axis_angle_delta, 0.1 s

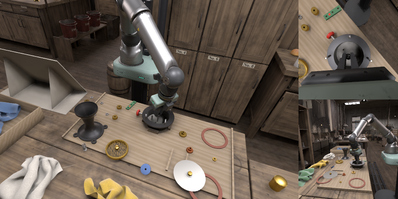R 439 323 72, -15 -21 -97, -81 59 0, 13. Camera 1011 462 610, -74 -24 -62, -36 93 6

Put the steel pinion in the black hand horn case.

position: -0.1 0.0 -0.5; gripper: 0.0
